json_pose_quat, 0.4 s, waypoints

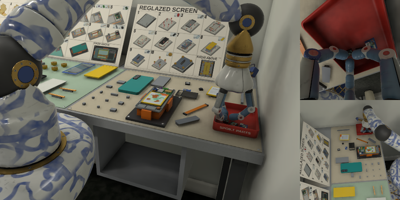R 436 -313 16, -1 0 -100, -76 -65 0, 10, tips 0 -13 132, 11 7 133, -11 6 132. Base. Camera -152 -419 324, 78 46 -42, 52 -85 3
{"arm": {"position": [0.436, -0.313, 0.016], "rotation": [0.000, 0.908, -0.418, -0.003], "gripper": 0.010, "thumb": [0.000, -0.013, 0.132], "index": [0.011, 0.007, 0.133], "middle": [-0.011, 0.006, 0.132]}, "base": [0.000, 0.000, 0.000]}

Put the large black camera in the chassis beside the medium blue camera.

{"arm": {"position": [0.436, -0.313, 0.020], "gripper": 0.009, "index": [0.011, 0.006, 0.133]}}
